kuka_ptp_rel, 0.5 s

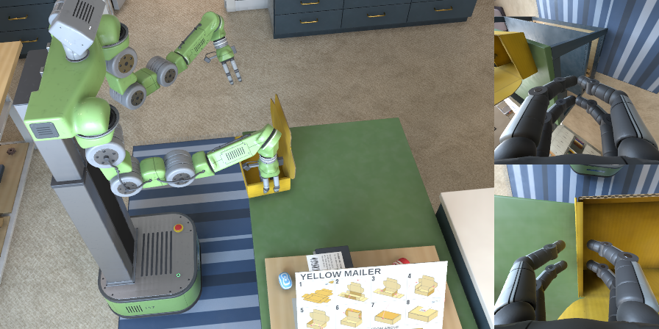R joints -10 8 62 36 50 -134 -37, 571 -112 866, 0 0 -100, -12 99 0, 32, tips 19 -24 147, 18 24 147, -18 24 147, -18 -24 147. L joints 46 2 70 33 94 -146 -59, 488 421 913, 28 -49 -82, -4 85 -52, 0, tips 19 8 145, 18 -6 146, -18 -7 147, -18 6 145. Torso joints 668. Base. Camera 471 -1213 2350, 1 63 -78, 100 -8 -5

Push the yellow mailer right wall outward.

R: PTP_REL {A1 -0.03, A2 0.03, A3 -0.27, A4 0.05, A5 -0.26, A6 0.35, A7 -0.21}
R: GRIP(32.0)
L: PTP_REL {A1 0.69, A2 0.78, A3 -0.33, A4 -0.79, A5 0.62, A6 -0.46, A7 -0.47}
L: GRIP(3.6)
L: SET_thumb({thumb_x 0.0, thumb_y 5.3, thumb_z 1.4})
L: SET_index({index_x 0.0, index_y -3.3, index_z 1.7})
L: SET_middle({middle_x 0.0, middle_y -5.6, middle_z 1.6})
L: SET_ring({ring_x 0.0, ring_y 7.2, ring_z 1.7})
